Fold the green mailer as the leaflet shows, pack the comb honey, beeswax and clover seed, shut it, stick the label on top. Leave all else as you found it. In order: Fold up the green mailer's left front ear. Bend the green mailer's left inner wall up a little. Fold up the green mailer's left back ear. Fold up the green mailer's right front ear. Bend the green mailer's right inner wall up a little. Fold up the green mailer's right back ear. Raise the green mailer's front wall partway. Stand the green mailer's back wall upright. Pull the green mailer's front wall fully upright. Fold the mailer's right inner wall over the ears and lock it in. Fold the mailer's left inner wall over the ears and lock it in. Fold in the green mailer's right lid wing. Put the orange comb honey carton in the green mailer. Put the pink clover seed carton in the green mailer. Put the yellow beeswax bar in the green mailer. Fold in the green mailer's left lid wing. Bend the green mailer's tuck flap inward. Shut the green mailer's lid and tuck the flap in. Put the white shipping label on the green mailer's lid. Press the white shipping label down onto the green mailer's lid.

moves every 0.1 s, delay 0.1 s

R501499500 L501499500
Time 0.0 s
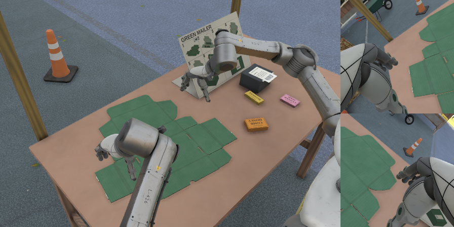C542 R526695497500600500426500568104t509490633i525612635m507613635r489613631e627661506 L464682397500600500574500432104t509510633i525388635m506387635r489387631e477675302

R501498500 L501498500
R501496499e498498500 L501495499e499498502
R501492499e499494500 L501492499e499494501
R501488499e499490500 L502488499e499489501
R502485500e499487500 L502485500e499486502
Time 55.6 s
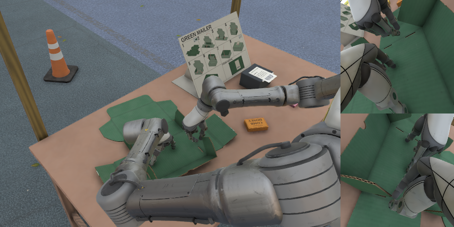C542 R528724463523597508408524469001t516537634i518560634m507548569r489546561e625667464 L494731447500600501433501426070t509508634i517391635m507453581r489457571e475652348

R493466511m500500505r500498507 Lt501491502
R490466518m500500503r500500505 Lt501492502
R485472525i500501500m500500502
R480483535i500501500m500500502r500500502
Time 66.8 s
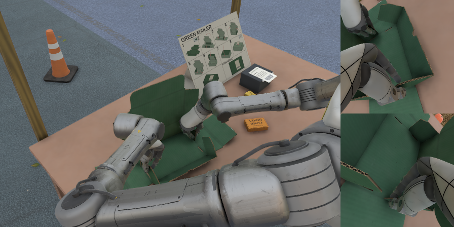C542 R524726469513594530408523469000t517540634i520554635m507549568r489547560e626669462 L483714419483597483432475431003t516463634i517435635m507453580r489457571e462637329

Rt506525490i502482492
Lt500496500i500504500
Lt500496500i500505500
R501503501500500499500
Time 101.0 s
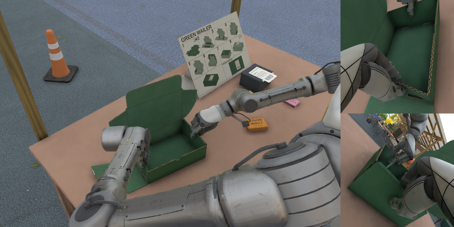C542 R525721464452588502422458454000t518543631i519563635m507548568r489547561e651657472 L476723431506599490462493408000t517461635i520446634m507452568r489454559e467646330

R500503499507500488500t491515494i504469483 Lt502479493
R500504499508500486500t491516493 Lt502479493
R499505499508501486500t491516493i504470483 Lt502479493
R500507499508501486500t491516493i504470484 Lt502479492
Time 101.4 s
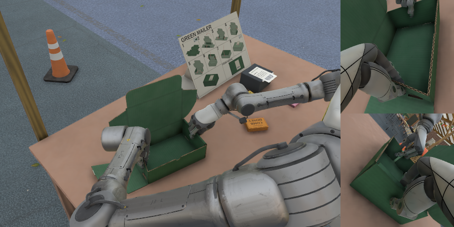C542 R525721463467594511416477451000t517542631i519561634m507548568r489547561e648663468 L476723431506599490462493408000t517461635i520446634m507452568r489454559e467646330

R500508499508500486500t491517493 Lt502480492
R500509499508500485500t491518493i504472485 Lt502480492
R501510500507500486500t492519493 Lt502480493
R502513501503500492500t492520492 Lt502480493
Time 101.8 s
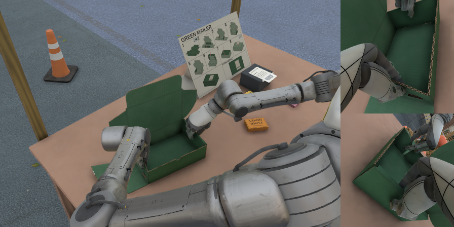C542 R524721463485596522413499450000t517540632i518559633m507548568r489547561e640664468 L476723431506599490462493408000t517461635i520446634m507452568r489454559e467646330

R504515502500500499500t502524490i504477489 Lt502480493
R505516502498500503500t502525490 Lt502480493
R506518503497500503500t502525490 Lt502480493
Rt502525490i504478490 Lt502480493
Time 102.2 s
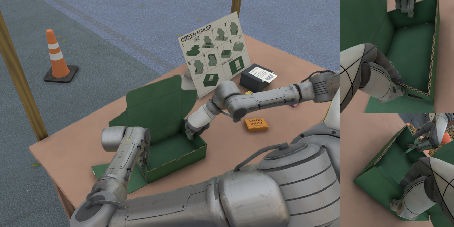C542 R524722463485596523413499450000t517540632i518559632m507548568r489547561e638664468 L476723431506599490462493408000t517461635i520446634m507452568r489454559e467646330

R504515502t502524490 Lt502480493
Rt502524490 Lt502480493
Rt502524490 Lt502480493
R504515502t502521492i503480491 Lt502480493
R505517502t501517494i502484494 Lt502480493
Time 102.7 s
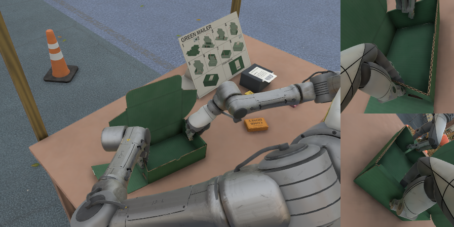C542 R524722463484596522413497450000t517540632i519559633m507549568r489547561e639664467 L476723431506599490462493408000t517461635i520446634m507452568r489454559e467646331

R506518503t500513496i501487496 Lt502480493
Rt500511497i501490497 Lt502480493
Rt500509498i501491497m500499501 Lt502480493
Rt500508498i501492497 Lt502480493
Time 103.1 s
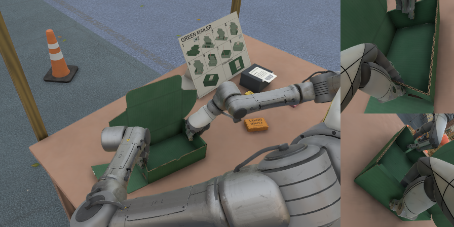C542 R524723463485596522414498450000t517539632i518560634m507550566r489547561e639664468 L476723431506599490462493408000t517461635i520446634m507452568r489454559e467646331

Rt500507498i501493498 Lt502480493
Rt500507498i501494498 Lt502480493
R507516503t500507498i501495498 Lt502480493
Rt500506498 Lt502480493
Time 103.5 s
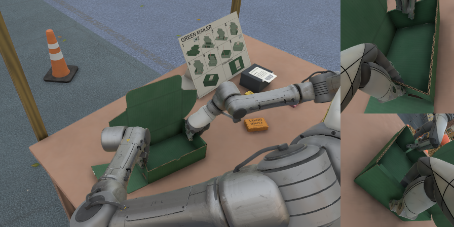C542 R524723463485596522414498450000t517538633i518559634m507550565r489547561e638664468 L476723431506599491462493408000t517461635i520446634m507452568r489454559e467646330

Rt500506498 Lt502480493
Rt500509497i501493497 Lt501486496i500509496
R506515502t500511497i501491497 L503504499t500496499i500503499r500500501
R505514501t500511497 L503503499t500501500i500499500r500500501
R503513501t501512497i502490497 L502501499r500500499
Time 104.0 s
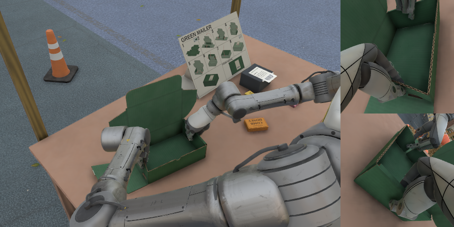C542 R524723463485596522414498450000t517538633i518559633m507550565r489547561e638664468 L476723431506599490462493408000t516461635i520445634m507452568r489454559e467646330

R503513500t501512496 L502500498i500499500r500499500
Rt501512496 L502496498t500500499i500499500r500499500
Rt501513496 L502490498t500502499i500497500r500500501
Rt501513496 L503478497t499506499i499491500m500501504r500502504
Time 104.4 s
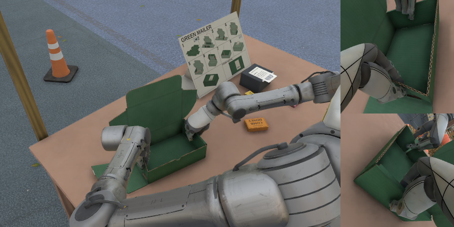C542 R524723463485596522413498450000t517538633i518558633m507550565r489547561e638664467 L477722430507599489462492408000t516464635i520443635m507452568r489453559e466646330

R503512500t501512496 L503469495t498509499i497485500m500501506r500502505
Rt501513496 L498466491499499500500t498510499i496484500m500500506r500501507
Rt501513496 L490470488497497499500t498509500i497487501m500500507r500501506
Rt501513496 L476478483494494499500t499505500m500500502r500501506
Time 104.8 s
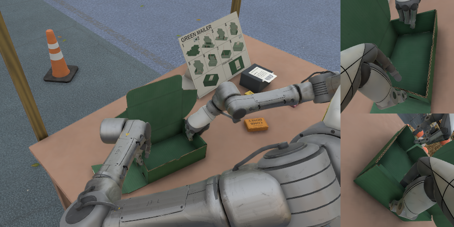C542 R524723463485596522413498450000t517538633i518558633m507550565r489547561e638664467 L477712428506599489463492408015t515472634i518429635m507453573r489455564e463640326

Rt501513496 L463487479492491499500m500500502r500501504
Rt501513496 L455492475491489499500i500499500m500500502r500501503
Rt501513496 L453494474491489499500
Rt501513496 L452499474492488499500m500500502r500500501e493484495
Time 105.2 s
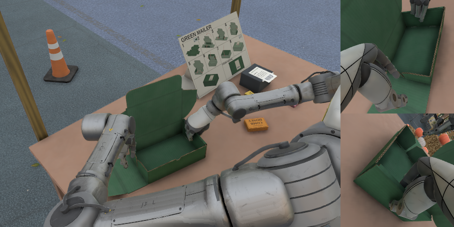C542 R524723463485596522413498450000t517538633i518558633m507550565r489547561e638664467 L463705419510598480474483405023t514477634i516422636m507453577r489457570e459633321

Rt501513496 L453505477493487498500m500500502e496490497
Rt501513496 L457514480496485497500
Rt501513496 L461523483498484496500
Rt501513496 L465530485500484495500
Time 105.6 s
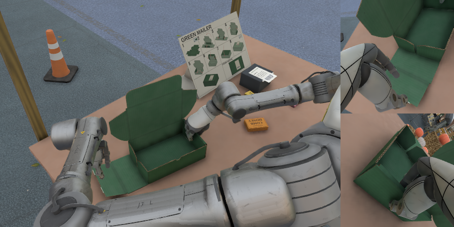C542 R524723463485596522413498450000t517538633i518558633m507550565r489547561e638664467 L444707409517595474491475404024t514477634i517422636m507453580r489457571e458629318

Rt501513496 L470534489502486494500
Rt501513496 L483536494503491494500
Rt501513496 L495534499503496495500
Rt501513496 L505528504502499497500
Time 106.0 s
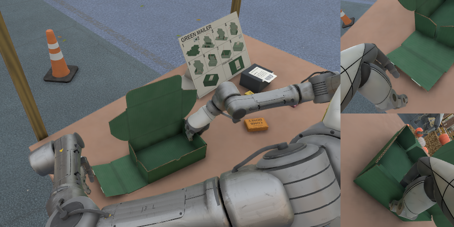C542 R524723463485596522413498450000t517538633i518558633m507550565r489547561e638664467 L432720404531593480507477403024t514477634i517422636m507453580r489457571e461636321

Rt501513496 L508521505501500499500
Rt501513496 L506511504501500500500
Rt501513496
Rt501513496
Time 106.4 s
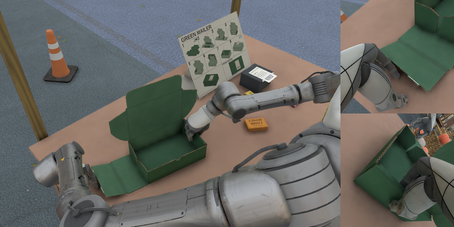C542 R524723463485596522413498450000t517538633i518558633m507550565r489547561e638664467 L434729405534592483508479403024t514477634i517422636m507453580r489457571e464642325

Rt501513496
Rt501513496
Rt501513496
Rt501513496 L501500501
Rt501513496
Rt501513496
Rt501513496
Rt501513496 Li499499500
Rt501513496
Rt501513496 L504494503
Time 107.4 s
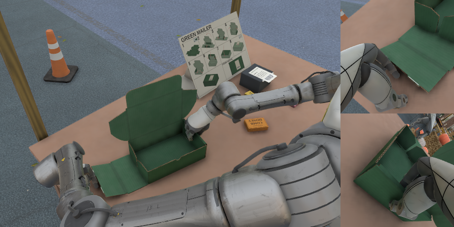C542 R524723463485596522413498450000t517538633i518558633m507550565r489547561e638664467 L434729406534592483508479403024t514477634i517422636m507453580r489457571e464642325

Rt501513496 L508486506
Rt501513496 L512478509
Rt501513496 L516472510e491485493
Rt501513496 L519471512i501499500e492485493
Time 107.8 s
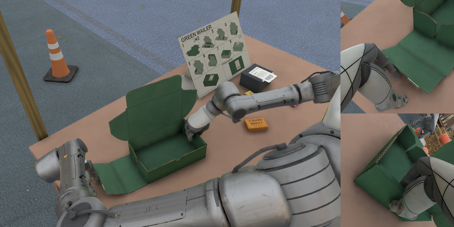C542 R524723463485596522413498450000t517538633i518558633m507550565r489547561e638664467 L437724407534593483508479403024t514477634i516422636m507453580r489457571e463640323

Rt501513496 L522473513
Rt501513496 L525482514
Rt501513496 L524492514
Rt501513496 L519508511
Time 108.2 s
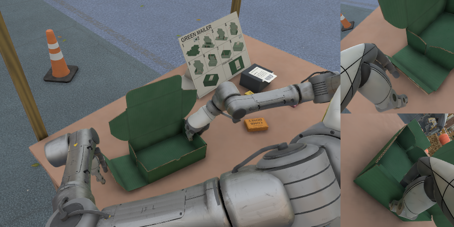C542 R524723463485596522413498450000t517538633i518558633m507550565r489547561e638664467 L445714412534593483508479403024t514477634i516422635m507453580r489457571e460635319

Rt501513496 L510523506
Rt501513496 L503532501
Rt501513496 L501533500500501500500
Rt501513496 L501528500502502501500i500498500
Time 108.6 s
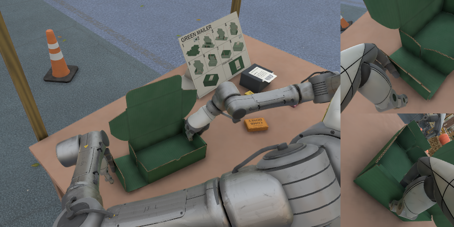C542 R524723463485596522413498450000t517538633i518558633m507550565r489547561e638665467 L450721415534592483508479403024t514477634i516422635m507453580r489457571e462640322

Rt501513496 L501520500503502501500
Rt501513496 L505513502503502501500
Rt501513496 L511506505i500498500
Rt501513496 L512501506501501501500
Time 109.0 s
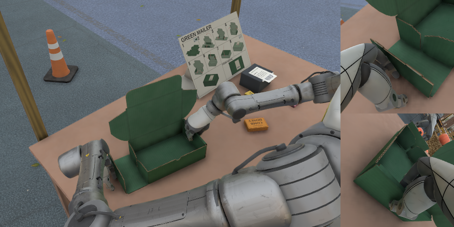C542 R524723463485596522413498450000t517538633i518558633m507550565r489547561e638664467 L450729415533593485506482402023t514477634i516422635m507453580r489457571e465645324

Rt501513496 L511498505502502500500
Rt501513496 L511492504505504500500i501495501
Rt501513496 L512485504508506501500i501494501
Rt501513496 L513482504512509501500i501493501e498497487
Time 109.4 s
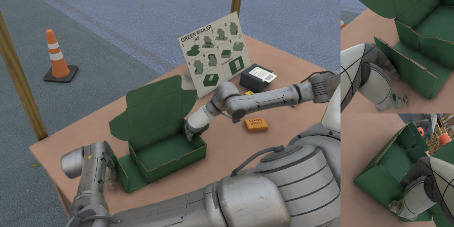C542 R523723463486596522413498450000t516537633i519558633m507549565r489547561e638664467 L450728416532594489506486401022t514477634i516425634m507453580r489457571e465645321

Rt501513496 L515483505514511501500i501492501
Rt501513496 L516487506514512501500i501490502
Rt501513496 L516491506514513502500i501489502
Rt501513496 L514495505512514503500i501487502
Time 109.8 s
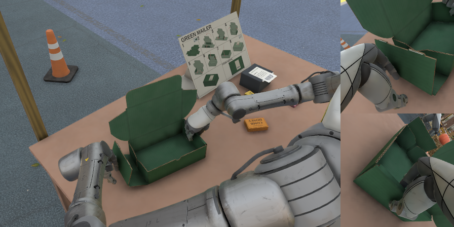C542 R524723463485596522413498450000t516537633i519558633m507549565r489547561e638664467 L453720418528596503495505400021t514477634i516427634m507453580r489457571e464643315

Rt501513496 L513498506510516504500i502487502
Rt501513496 L512500507509517505500i502486502
Rt501513496 L509499507509516506500
Rt501513496 L507497505510515506500
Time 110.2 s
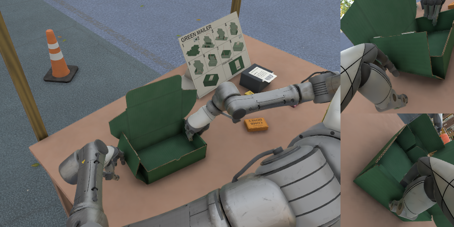C542 R524723463485596522413498450000t517537633i519558633m507549565r489547561e638664467 L456718420523596514475520405026t514477634i517417636m507453580r489457571e466646314

Rt501513496 L506497505510515505500i500499500
Rt501513496 L506497505511515504500i500502500
Rt501513496 L506497507512514503500i500503500
Rt501513496 L506498506512513502500i500504500
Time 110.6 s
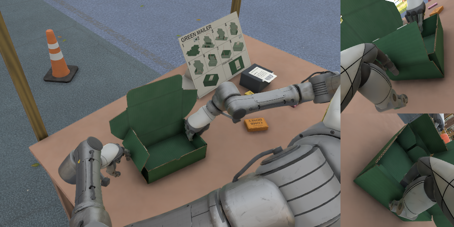C542 R524723463485596522413498450000t517538633i519558633m507549564r489547561e638665467 L459717422520595524454531417027t514477634i517414636m507453580r489457571e468650316

Rt501513496 L506498506513513501500i500503500
Rt501513496 L505499506513513501500i499503500
Rt501513496 L505500506513513500500
Rt501513496 L504497506513513498500
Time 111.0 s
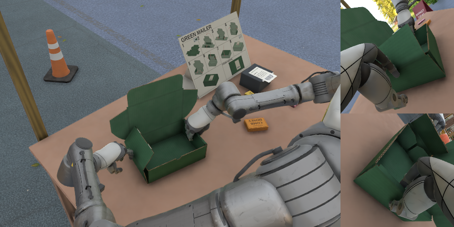C542 R524723463485596522413498450000t517538633i519558633m507549564r489547561e638665467 L461716425524590538439544434024t514477634i517421636m507453580r489457571e471654321

Rt501513496 L503493505514512497500
Rt501513496 L505491506514509494500i500499499
Rt501513496 L510491508512507491500i500498499
Rt501513496 L516493511508505492500
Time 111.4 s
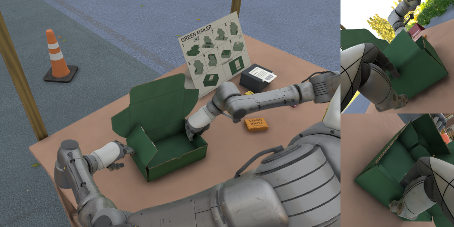C542 R524723463485596522413498450000t517537633i519558633m507549564r489547561e638665467 L462713428535579550432558455023t514477634i516423636m507453580r489457571e474656330

Rt501513496 L520497512504503495500e505502513
Rt501513496 L521502511499501502500i499492502
Rt501513496 L520506509494501510500i499484504
Rt501514496 L521508508491501514500i498476506
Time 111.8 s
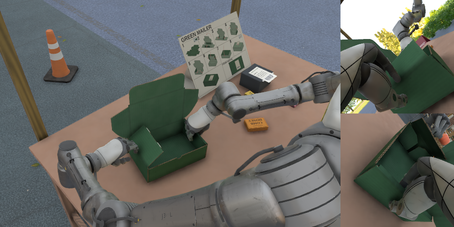C542 R524723463485596522413498450000t516537633i519557633m507549564r489547561e638664467 L467711432541573554434565462016t514477634i518438630m507453580r489457571e475657334

Rt501514496 L523509509490500516500i497469507
Rt501514496 L523511508490500516500i497462507
Rt501514496 L520514507490501515500t500499500i496462508
Rt501514496 L506508505491500516500t500498500i500504500
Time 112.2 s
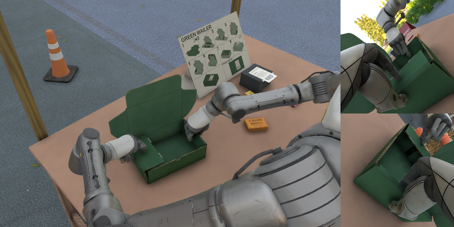C542 R523723463485596522413498450001t516537633i519557633m507549565r489547561e638664467 L473714433525586544422545456026t514477634i516417636m507453580r489457571e474656328

Rt501514496 L503506502491500516500t501491499i502523498m500500499r500500498e490487500
Rt501514496 L503507501492499515500t501491499i502524497m500500497r500500497
Rt501514495 L502507501493499514500t501490499i501513498m500500496r500500497
R504511501t501514495 L502506501494500511500t500491499r500499497
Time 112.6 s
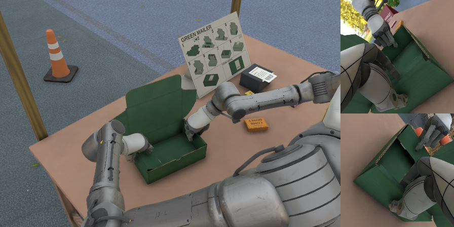C542 R523723463486596522413499450000t516537633i519558633m507550565r489547561e638665467 L474718434505595532415521452021t514476634i517425635m507453579r489457570e470652328

R504509501t501514495 L501505500495500507500t500491498i500504499m500500497
R504508501t501514496 L500504500497500505500t501490498i501505499m500500497r500499497
R504506501t501514496 L499504500497500505500t501489498i501506499m500500497
Rt501514496 L500503500t500489498i501507499m500500497r500499497
